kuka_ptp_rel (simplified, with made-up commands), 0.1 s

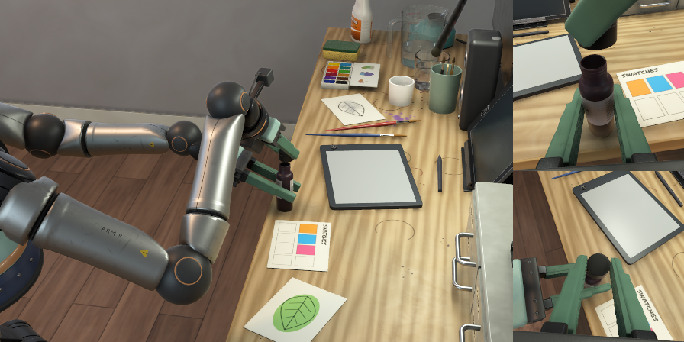R joints 49 40 -23 106 -133 87 18, 582 -252 134, 69 17 -70, 24 -97 0, 26. L joints 57 -16 -55 49 -137 29 -6, 595 -256 42, 53 -76 -38, -82 -58 0, 28. Torso joints 190. Camera -261 -1199 837, 55 67 -51, 77 -64 -1

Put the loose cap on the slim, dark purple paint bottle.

R: PTP_REL {A1 0.00, A2 -0.02, A3 -0.04, A4 0.03, A5 -0.03, A6 0.00, A7 0.06}
R: GRIP(18.7)
L: GRIP(18.6)
